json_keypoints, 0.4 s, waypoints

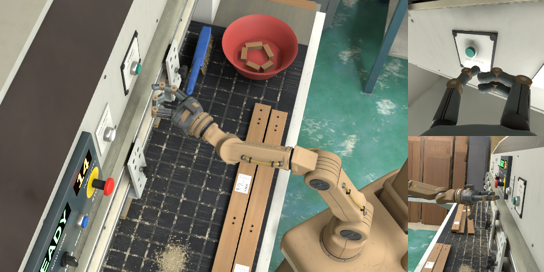R 364 -446 454, 35 -93 13, 94 35 0, 0, tips 0 0 122, 10 9 91, -10 9 91. Camera 711 344 1717, -26 -43 -87, -87 50 1
{"arm": {"points": [322.2, -334.8, 437.9, 354.2, -449.8, 453.6, 373.0, -442.9, 453.5], "thumb": [0.0, -0.3, 122.0], "index": [9.7, 9.3, 90.7], "middle": [-9.7, 9.4, 90.7]}}

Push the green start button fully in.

{"arm": {"points": [326.0, -382.3, 433.9, 349.9, -498.8, 452.4, 369.1, -493.2, 452.4], "index": [9.7, 9.2, 90.8], "middle": [-9.7, 9.3, 90.8]}}
